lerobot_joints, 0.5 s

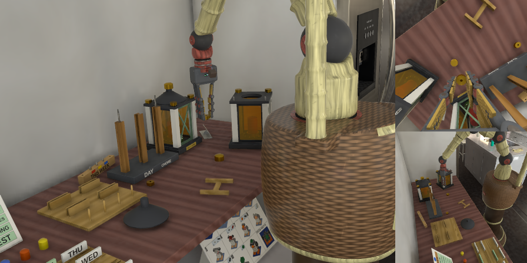R joints 21 28 34 80 0 37 5, 605 -221 188, 0 0 -100, 45 89 0, 25. Torso joints 425. Base. Camera -476 1175 697, 60 -74 -31, -79 -61 -7
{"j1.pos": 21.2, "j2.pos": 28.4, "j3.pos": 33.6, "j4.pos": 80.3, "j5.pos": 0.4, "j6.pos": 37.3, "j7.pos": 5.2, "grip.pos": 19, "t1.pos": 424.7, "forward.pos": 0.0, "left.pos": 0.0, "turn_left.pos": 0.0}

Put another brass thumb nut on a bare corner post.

{"j1.pos": 23.9, "j2.pos": 27.8, "j3.pos": 32.3, "j4.pos": 79.6, "j5.pos": 0.1, "j6.pos": 40.1, "j7.pos": -18.4, "grip.pos": 10, "t1.pos": 424.7, "forward.pos": 0.1, "left.pos": 0.1, "turn_left.pos": 0.0}
